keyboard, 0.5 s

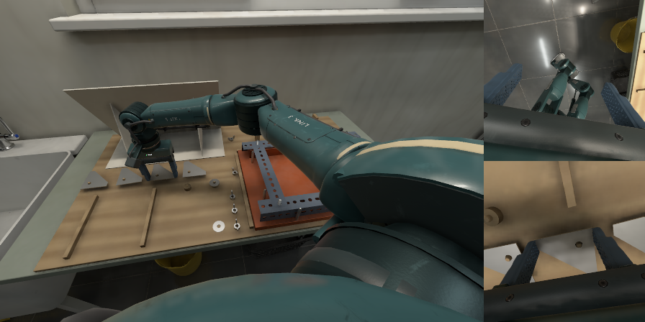R -259 447 414, 0 100 0, -99 0 -16, 75. L -441 191 -119, 0 100 1, 22 -1 98, 110. Base. Head -39 43. Camera 480, 0 68 73, 100 0 0

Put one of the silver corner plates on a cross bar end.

R> d37 r44 s4 e15 x10
